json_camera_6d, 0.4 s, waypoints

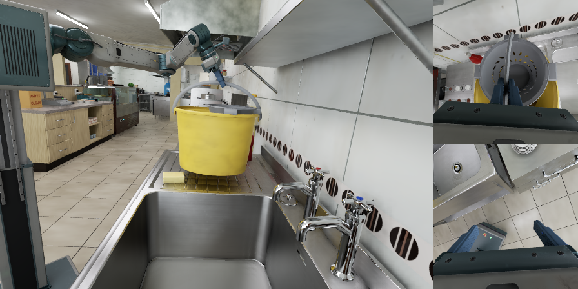R -438 128 195, 18 92 35, -28 39 -88, 110. L 27 -261 962, 46 79 41, -12 52 -85, 8. Camera 1283, 7 -97 -24
{"right": {"position": [-0.438, 0.128, 0.195], "rotation": [0.942, -0.056, -0.330, -0.283, 0.393, -0.875], "gripper": 0.110}, "left": {"position": [0.027, -0.261, 0.962], "rotation": [0.880, -0.337, -0.335, -0.124, 0.517, -0.847], "gripper": 0.008}}

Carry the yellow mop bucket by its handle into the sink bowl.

{"right": {"position": [-0.440, 0.129, 0.193], "rotation": [0.942, -0.058, -0.331, -0.282, 0.395, -0.874], "gripper": 0.110}, "left": {"position": [0.030, -0.267, 0.890], "rotation": [0.839, -0.350, -0.416, -0.318, 0.306, -0.898], "gripper": 0.000}}
